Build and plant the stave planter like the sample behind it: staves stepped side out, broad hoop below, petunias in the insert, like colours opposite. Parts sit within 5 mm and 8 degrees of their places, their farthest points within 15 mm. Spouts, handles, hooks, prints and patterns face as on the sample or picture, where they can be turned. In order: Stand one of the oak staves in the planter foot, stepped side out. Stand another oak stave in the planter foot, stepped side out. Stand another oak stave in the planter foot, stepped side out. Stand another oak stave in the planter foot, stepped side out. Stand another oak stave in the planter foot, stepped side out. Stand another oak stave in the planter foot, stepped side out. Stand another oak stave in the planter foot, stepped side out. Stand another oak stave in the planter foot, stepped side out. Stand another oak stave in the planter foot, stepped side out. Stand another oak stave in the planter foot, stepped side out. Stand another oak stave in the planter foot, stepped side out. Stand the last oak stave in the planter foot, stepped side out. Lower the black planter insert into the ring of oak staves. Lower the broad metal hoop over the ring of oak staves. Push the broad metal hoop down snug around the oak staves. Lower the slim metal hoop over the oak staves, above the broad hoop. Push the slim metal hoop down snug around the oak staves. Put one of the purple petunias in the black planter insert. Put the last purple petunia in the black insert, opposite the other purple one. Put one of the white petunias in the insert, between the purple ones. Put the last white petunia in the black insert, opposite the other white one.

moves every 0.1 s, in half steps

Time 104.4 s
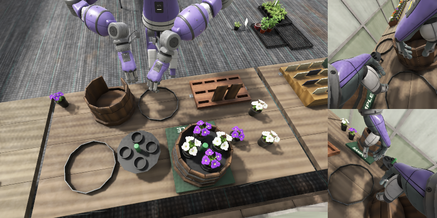C559 R458661393500600499528499404026t515526625i521567626m504567625r487568621e391604462 L486659377502600500558499581026t515474624i522433625m504433625r487432622e557588440

B515515542
B520521555
B523524562
B524525565
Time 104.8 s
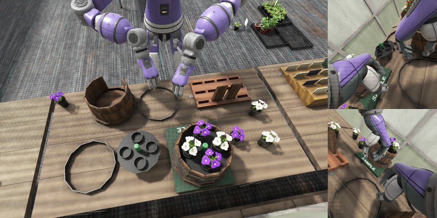C559 R487661381501600499542499409026t515526625i521567626m504567625r487568621e410604440 L517659370502600500545499589026t515474624i522433625m504433625r487432622e577588443

B523524562
B520520553
B515515540
B508509524
